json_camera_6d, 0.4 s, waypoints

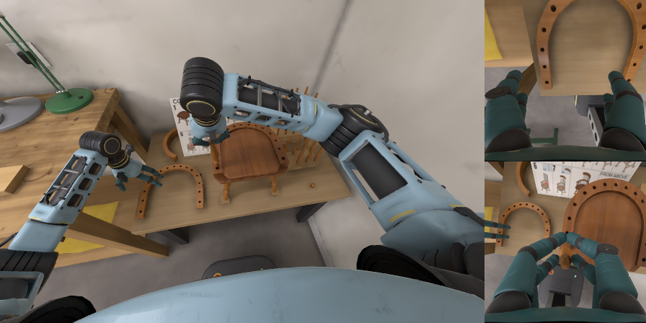R -94 -75 475, -14 19 97, 95 -26 19, 0, tips 19 -5 131, 19 8 131, -19 16 131, -19 -16 131. L -388 80 625, 0 58 81, 99 -11 8, 112, tips 19 66 131, 19 -66 131, -19 -66 131, -19 66 131. Base. Head -8 54. Camera 715, 0 -58 -81
{"right": {"position": [-0.094, -0.075, 0.475], "rotation": [-0.285, -0.948, 0.141, 0.948, -0.258, 0.185], "gripper": 0.000, "thumb": [0.019, -0.005, 0.131], "index": [0.019, 0.008, 0.131], "middle": [-0.019, 0.016, 0.131], "ring": [-0.019, -0.016, 0.131]}, "left": {"position": [-0.388, 0.080, 0.625], "rotation": [-0.139, -0.805, 0.577, 0.990, -0.113, 0.080], "gripper": 0.112, "thumb": [0.019, 0.066, 0.131], "index": [0.019, -0.066, 0.131], "middle": [-0.019, -0.066, 0.131], "ring": [-0.019, 0.066, 0.131]}, "base": [0.000, 0.000, 0.000], "head": [-0.139, 0.948]}

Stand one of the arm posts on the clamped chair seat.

{"right": {"position": [-0.094, -0.061, 0.490], "rotation": [-0.286, -0.948, 0.141, 0.948, -0.258, 0.185], "gripper": 0.000, "thumb": [0.019, -0.003, 0.130], "index": [0.019, 0.005, 0.129], "middle": [-0.019, 0.010, 0.130], "ring": [-0.019, -0.010, 0.130]}, "left": {"position": [-0.388, 0.080, 0.625], "rotation": [-0.139, -0.805, 0.577, 0.990, -0.114, 0.080], "gripper": 0.112, "thumb": [0.019, 0.066, 0.131], "index": [0.019, -0.066, 0.131], "middle": [-0.019, -0.066, 0.131], "ring": [-0.019, 0.066, 0.131]}, "base": [0.000, 0.000, 0.000], "head": [-0.139, 0.948]}
